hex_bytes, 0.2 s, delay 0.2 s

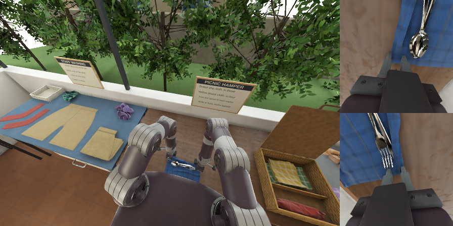R 219 937 271, 0 100 0, 31 0 95, 26. L 4 944 356, 0 100 0, -30 0 -95, 28. Base. Head 15 48. Camera 961, 0 75 67, 100 0 0

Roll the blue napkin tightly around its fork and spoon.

7FF7FD807800800800B8E7FF801809800800800B47800800800800800
